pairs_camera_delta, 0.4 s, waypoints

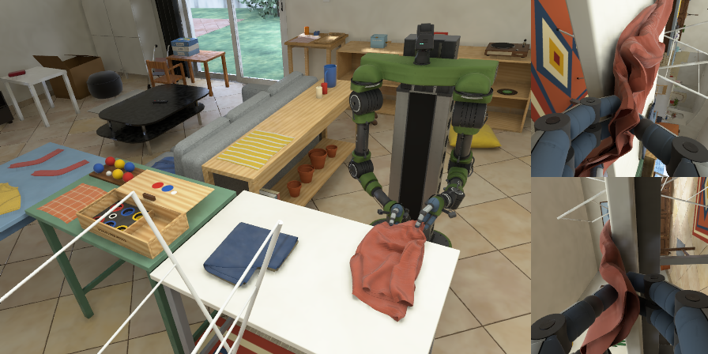R 524 202 1664, -47 35 -81, 1 92 39, 6, tips 0 -10 146, 12 12 147, -12 13 147. L 604 193 1576, -70 67 -25, -38 -65 -66, 0, tips 0 8 145, 12 -7 147, -12 -6 147. Base. Camera 1852, -9 -85 -52

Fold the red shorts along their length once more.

R: position x=+0 y=-1 z=-3 rotation rx=+0.2 ry=-0.2 rz=+0.4 grip=-5 thumb thumb_x=+0 thumb_y=+4 thumb_z=+0 index index_x=+0 index_y=-9 index_z=+0 middle middle_x=+0 middle_y=-9 middle_z=-1 | L: position x=+0 y=+0 z=+0 rotation rx=-0.4 ry=+0.0 rz=+0.1 thumb thumb_x=+0 thumb_y=-30 thumb_z=-19 index index_x=+0 index_y=+24 index_z=-13 middle middle_x=+0 middle_y=+26 middle_z=-14 | base forward=+0 left=+0 turn_left=+0.0
